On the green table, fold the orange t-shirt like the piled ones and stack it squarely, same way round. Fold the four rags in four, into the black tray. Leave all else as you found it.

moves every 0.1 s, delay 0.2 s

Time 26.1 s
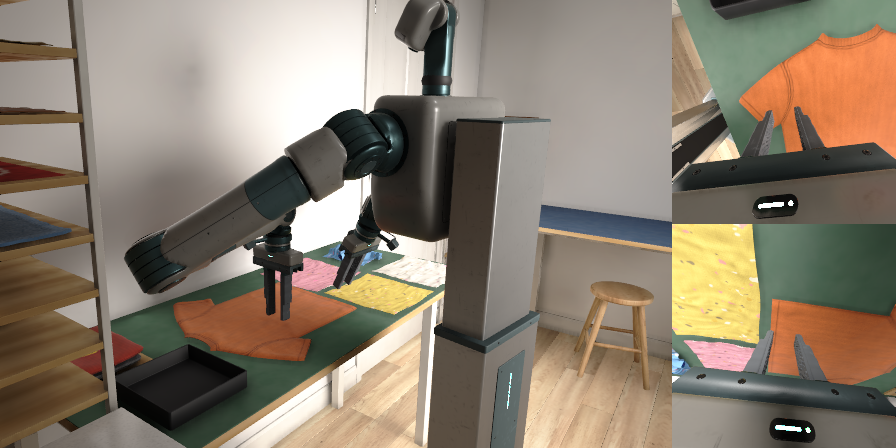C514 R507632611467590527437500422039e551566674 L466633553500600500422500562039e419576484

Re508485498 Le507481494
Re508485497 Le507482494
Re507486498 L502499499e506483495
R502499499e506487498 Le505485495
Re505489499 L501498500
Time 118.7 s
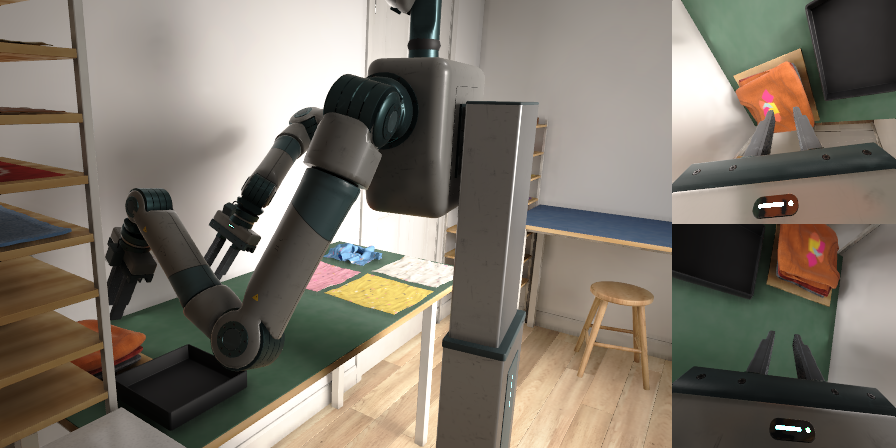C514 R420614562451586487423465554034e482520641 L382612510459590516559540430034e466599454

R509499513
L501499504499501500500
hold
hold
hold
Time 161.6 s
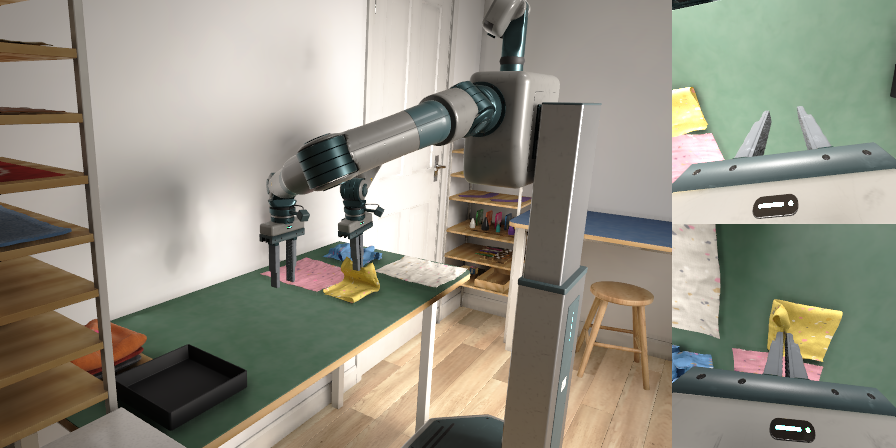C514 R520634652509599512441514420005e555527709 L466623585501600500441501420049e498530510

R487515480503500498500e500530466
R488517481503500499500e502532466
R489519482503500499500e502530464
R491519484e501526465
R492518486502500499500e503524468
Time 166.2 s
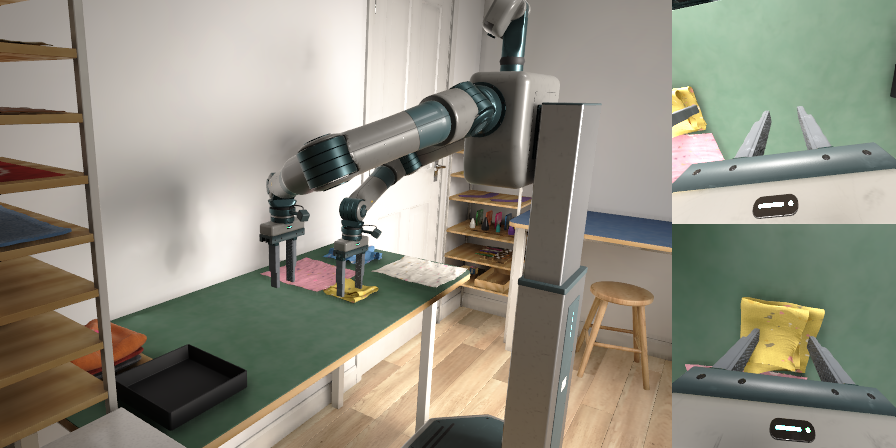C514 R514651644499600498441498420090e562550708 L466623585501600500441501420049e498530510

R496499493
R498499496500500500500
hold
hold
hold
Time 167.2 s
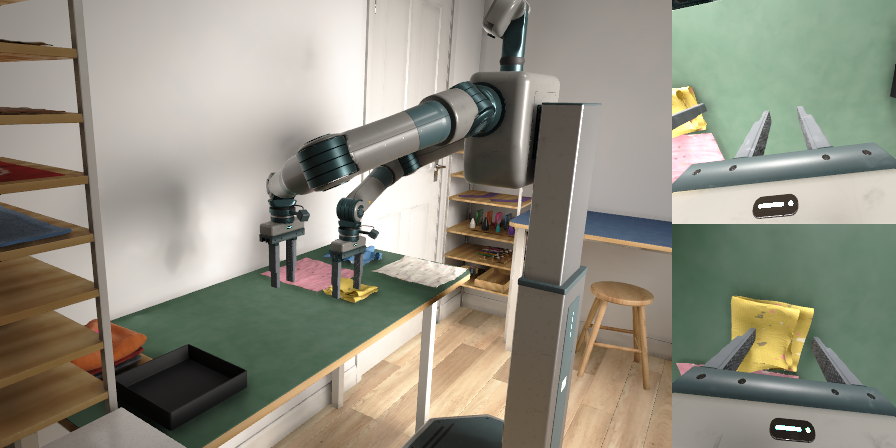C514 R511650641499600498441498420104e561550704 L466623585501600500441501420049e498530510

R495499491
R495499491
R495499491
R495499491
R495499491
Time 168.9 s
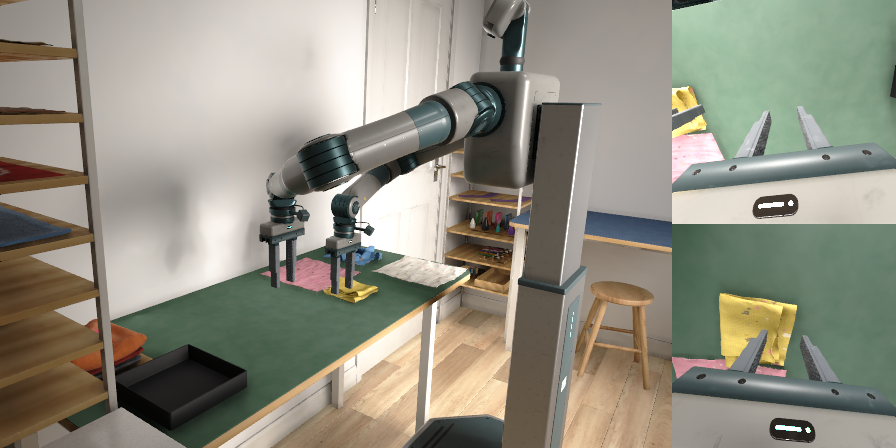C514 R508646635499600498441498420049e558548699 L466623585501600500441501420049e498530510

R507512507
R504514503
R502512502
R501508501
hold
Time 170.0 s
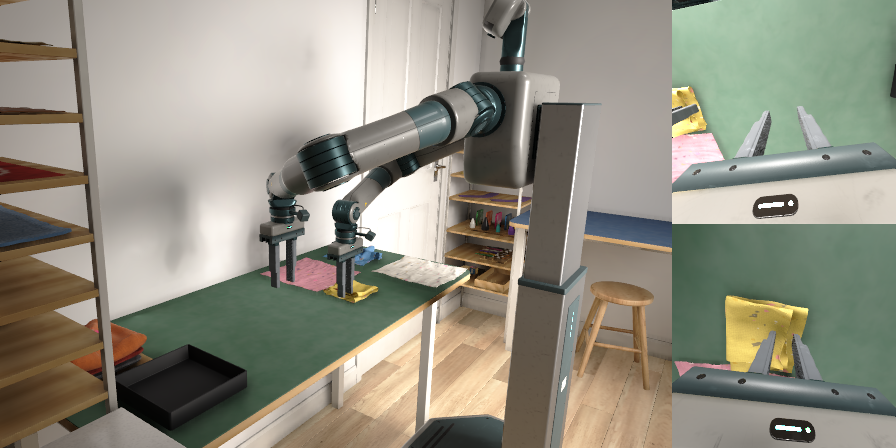C514 R510651639502600502441502420031e559550698 L466623585501600500441501420049e498530510

R504499504
R504499504500500500494
R504499504
R504499504500500500495
R504499505
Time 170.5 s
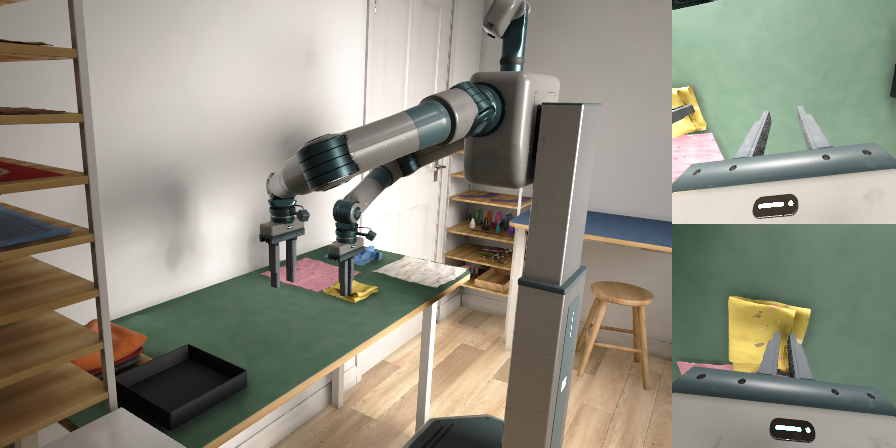C514 R511651639502600502441502420015e559550699 L466623585501600500441501420049e498530510

R504499505500500500495
R504499505500500500495
R504499504
R504499503
hold
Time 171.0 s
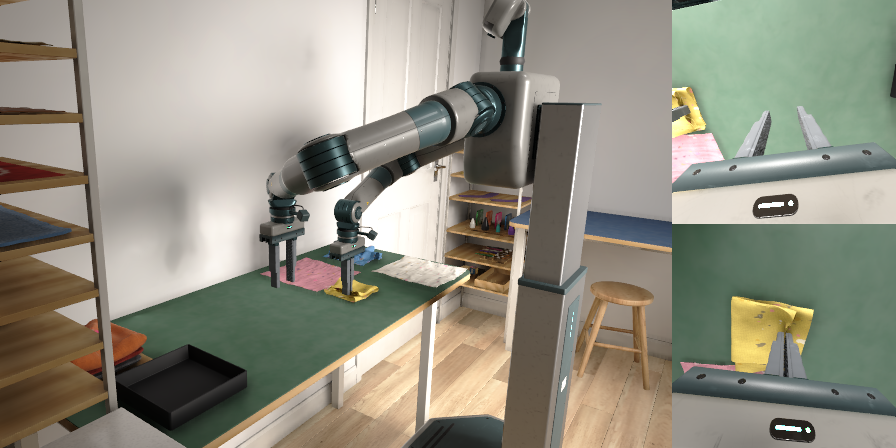C514 R512651641502600502441502420003e560550701 L466623585501600500441501420049e498530510

hold
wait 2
R500497498501500500500
R498495496
R496494492502500499500
R494493489502500499500
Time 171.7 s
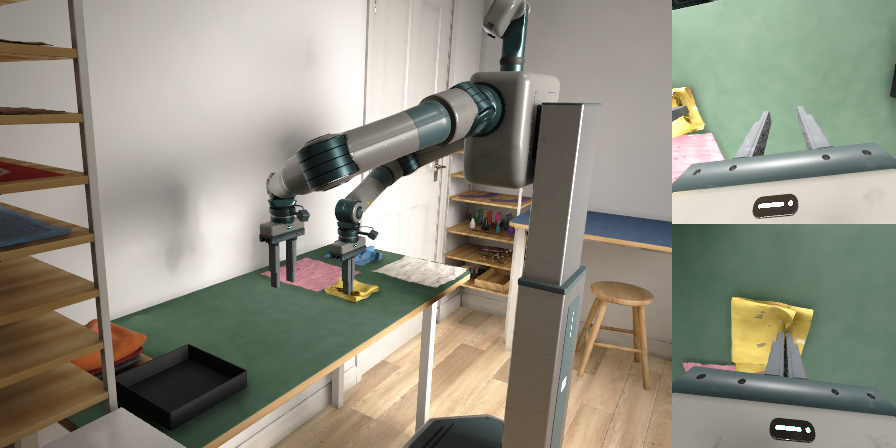C514 R512651642502600502441502420003e560550702 L466623585501600500441501420049e498530510

R492494487503500498500
R491496487503500498500
R492498487503500498500
R494499488503500498500
R495499490503500499500
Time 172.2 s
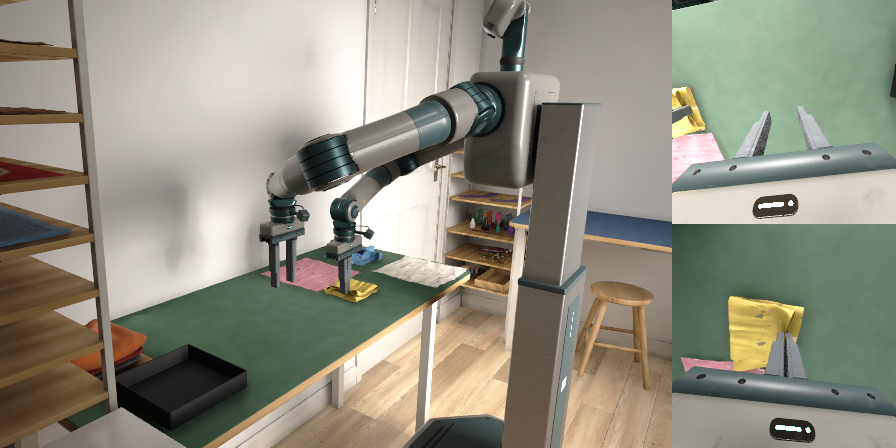C514 R510649638504600505441506420003e557549695 L466623585501600500441501420049e498530510

R497499493
R498499496
R500499498501500500500
hold
hold
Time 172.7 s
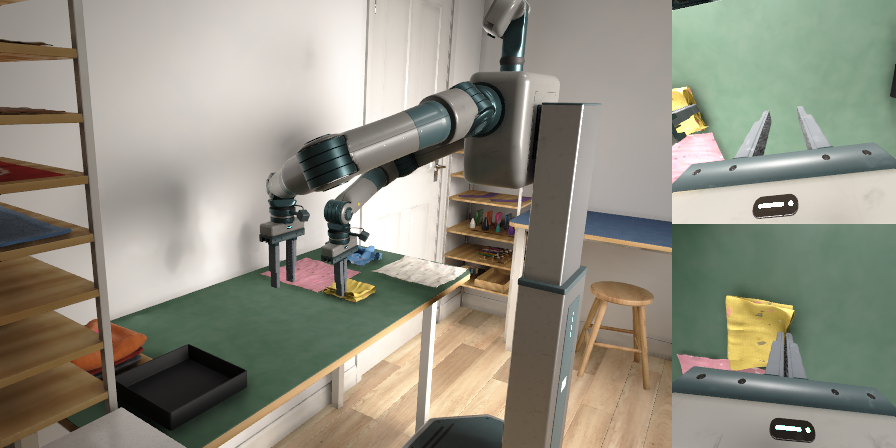C514 R507649634506599508441510420003e556549688 L466623585501600500441501420049e497530510

R501499500
hold
R501499500500500500509
R500500498
R499500496500500500517
R497500495e502506489
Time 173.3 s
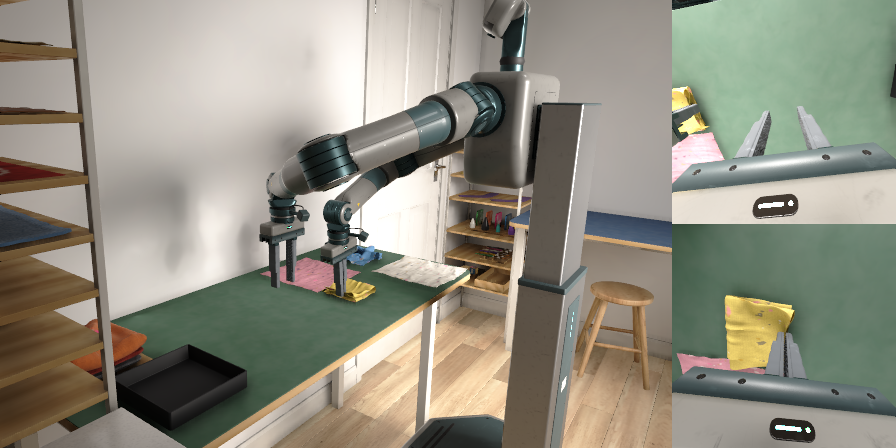C514 R507649634506599509441511420007e555549687 L466623585501600500441501420049e497530510

R497498495e503508490
R498490496e503507496 L503499503
R499480498e500500501 L506499507
R501471499500501501500 L510499513
R501466501500503501500 L513498516
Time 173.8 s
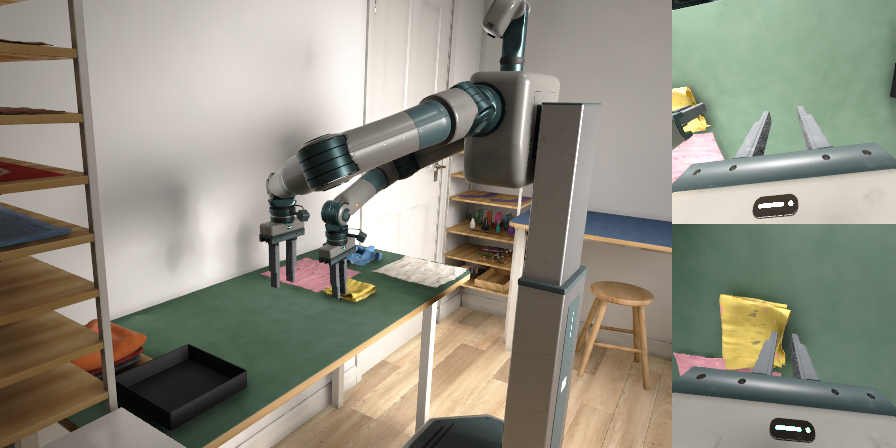C514 R506649632506599509441511420024e556550684 L466623585501600500441501420049e497530510

R502473501 L511498514
hold
hold
L502499501
R501498500
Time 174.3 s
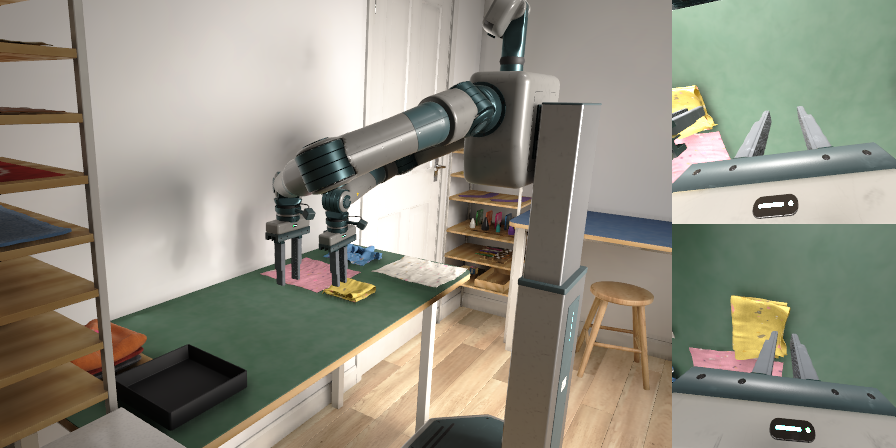C514 R505639632506599508439510421024e555547688 L470623590500600500441500420049e496532513

hold
hold
hold
R504493506499506501500 L506499507
R507488513498511501503 L511500513
R511484524498516502500 L516500519
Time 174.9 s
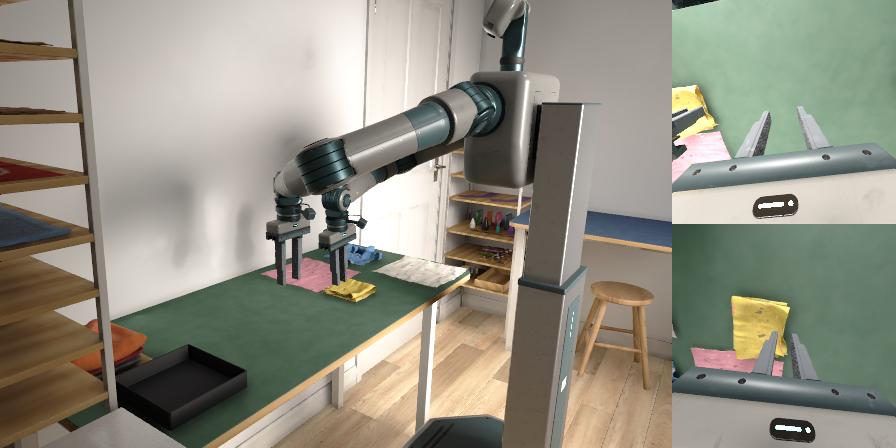C514 R505638632506599508439510422024e555546688 L470623590501600500441501420049e496532513

R515483533498518502500 L517500521
R519484541498519502500 L518500523
R522486548498520502500 L518501523
R524487554498520502500 L519501522
R525489558498520502500 L520502523
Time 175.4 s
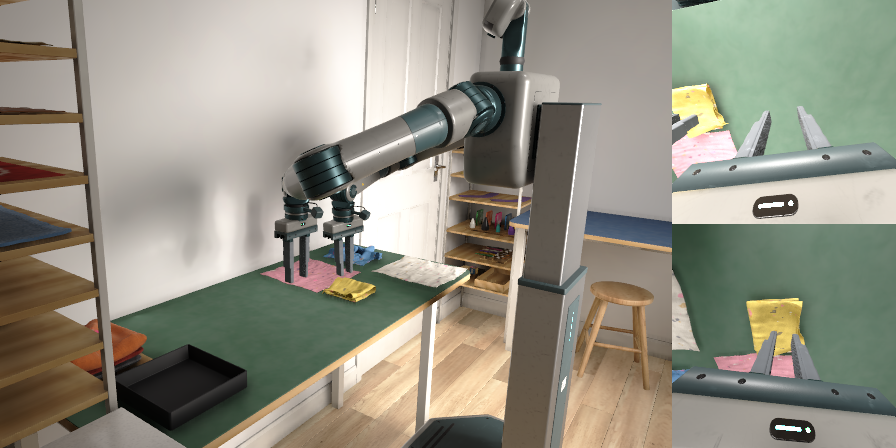C514 R510633642505600505424507436027e558545702 L475623597500600500441500420049e495535516

R526490560498519502500 L520502524e493512519
R526491561498519502503 L521502525
R526492560499519502500 L521502526
R525493558499520502500 L522502527
R523494553499521502500 L523503528
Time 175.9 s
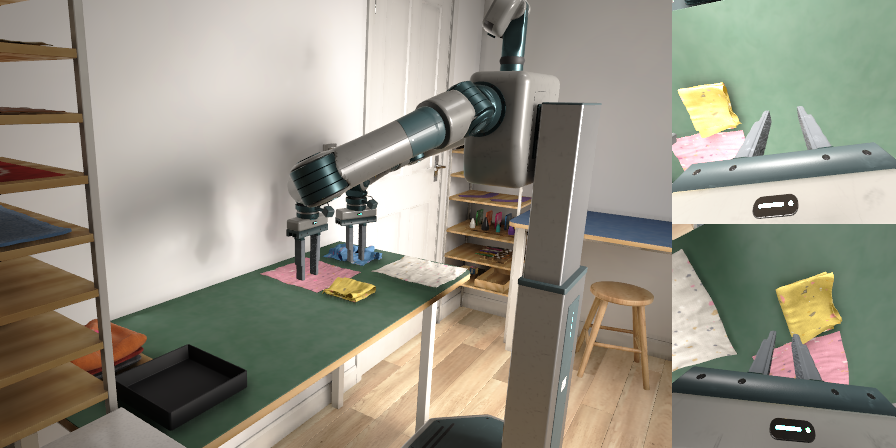C514 R520629664502600501409502458030e569543726 L483625606501600500441500420049e493540522

R521495550499522501500 L524504530
R520495547500523501500 L525504532
R519495546500524500500 L526505534
R519496545500524500500 L528506536
R519496545500524500500 L529507537
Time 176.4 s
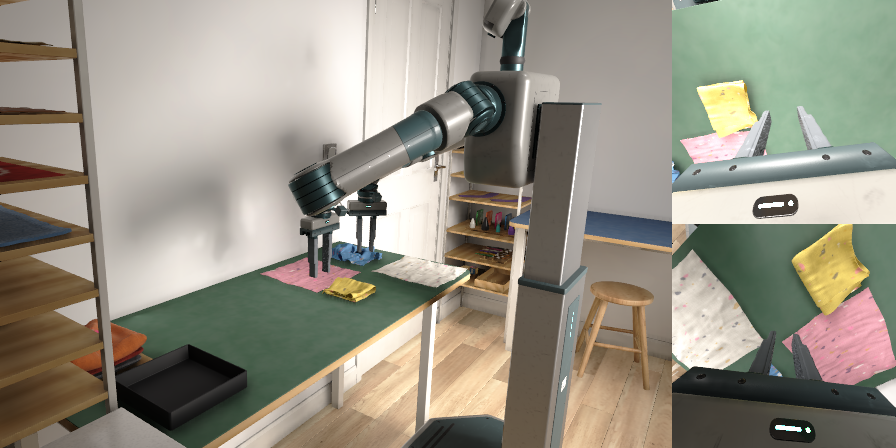C514 R528627684500600500401500485030e584542744 L492626617501600500441501420049e491547531

R518496545500525500500 L531509539
R518496545500525500500 L531510540
R518497545500525500500 L533511542
R518497544500525500500 L533511543e501525549
R517497544500525500500 L535511545
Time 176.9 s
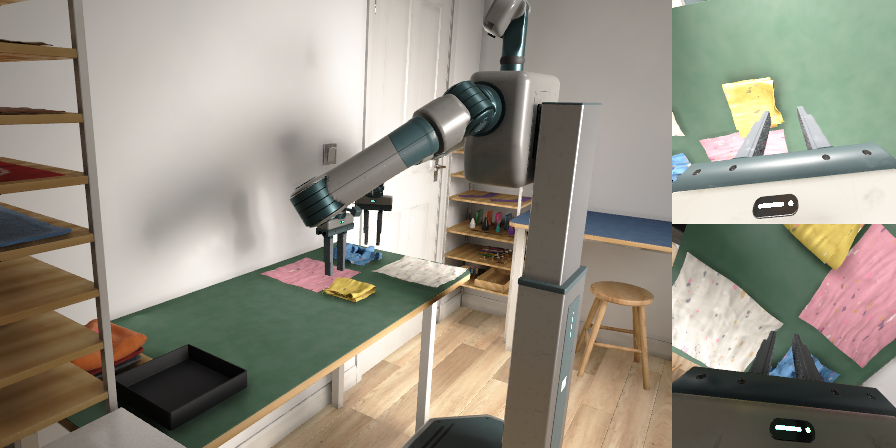C514 R535626701500600500402500518030e597541754 L503630631501600500440500420049e491557545

R517498543500524500500 L535512545
R515498540500522500500 L533511543
R514498535500520500500 L530511538
R511499527501516500500 L525509531
R508499520501512500500 L519506523
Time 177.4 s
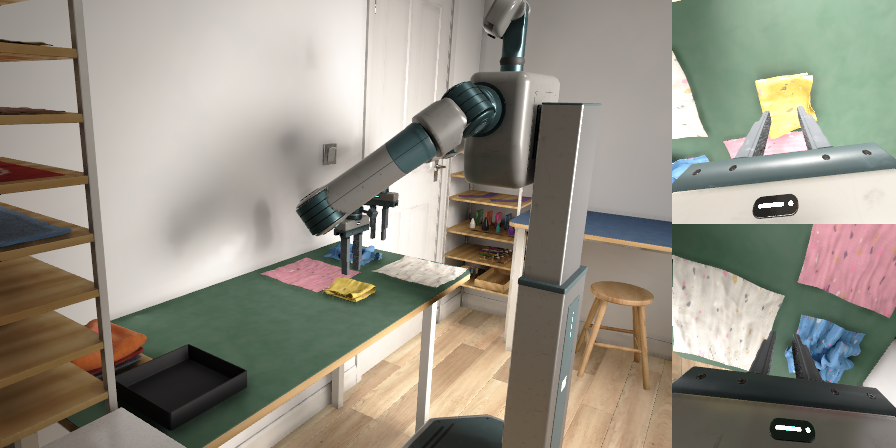C514 R541626717500600499412500548030e610541762 L515635648500600500441500420049e493567564

R505499512501508500500 L512504514
hold
L503500503
hold
R501499500 L501499500
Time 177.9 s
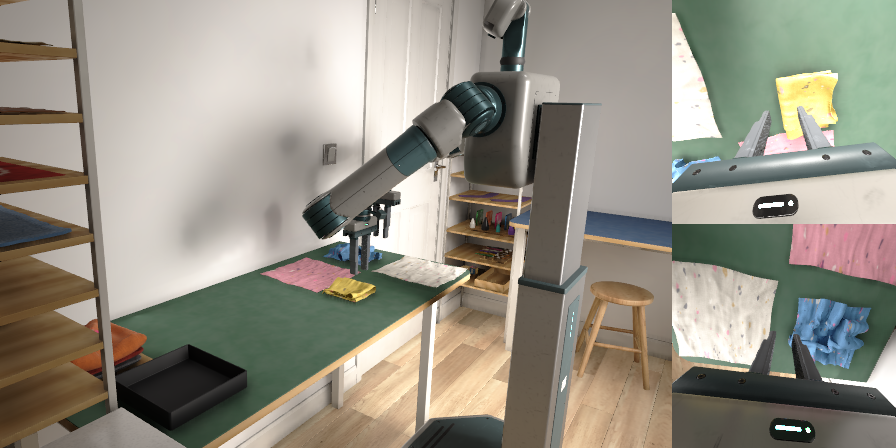C514 R544626724500600500419500559030e616540765 L522637655500600500441500420049e496572574

hold
hold
hold
R500499499
L500499498
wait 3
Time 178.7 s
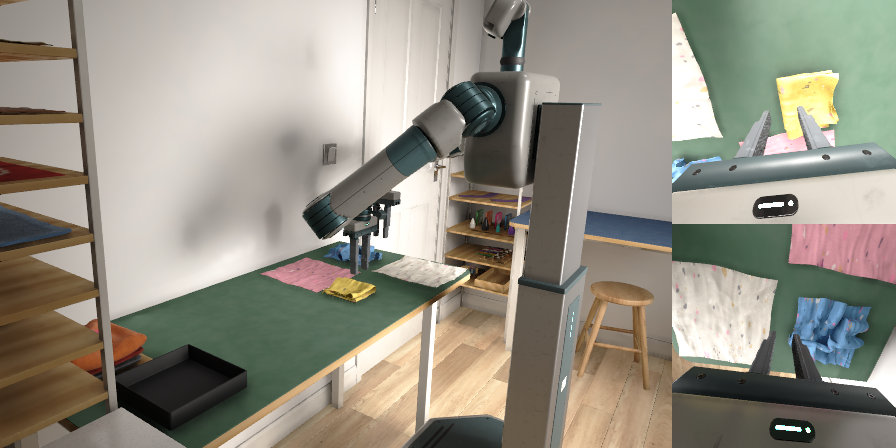C514 R544626724500600500420500559030e616540765 L522637655501600500441500420049e496572574

hold
L500503499499500501497
L500508499498500502491
L499515498496500503500
L498520498495500504497
L498523498495500504500
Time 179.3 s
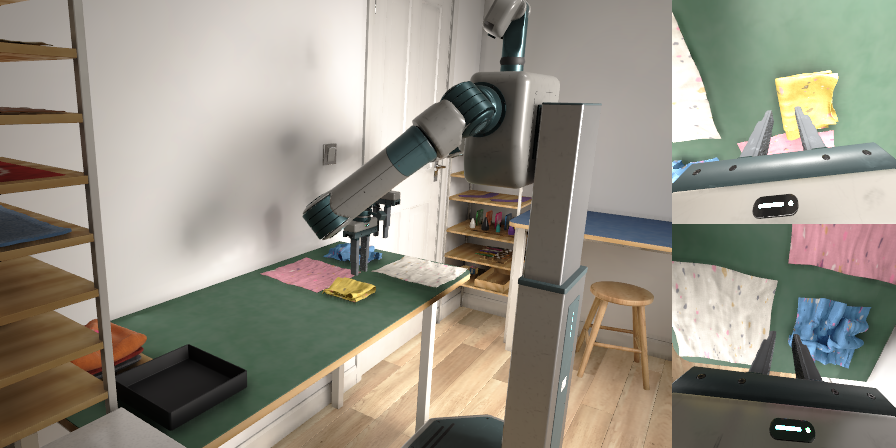C514 R544626724500600500420500559030e616540765 L521638655500600499440499420040e496572574

L498524498
L499522499498500502500
L500520498
L501516499
L501512499
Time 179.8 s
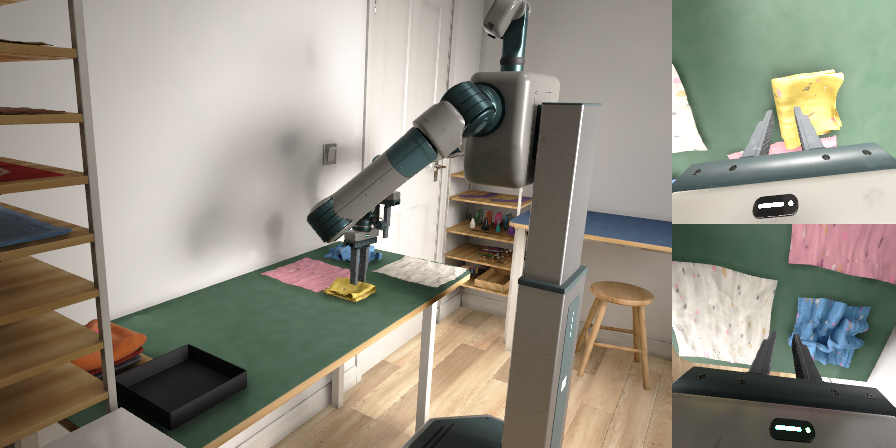C514 R544626724500600500420500559030e616540765 L520647654496600494441492420037e499575577

L501507499
hold
hold
hold
hold
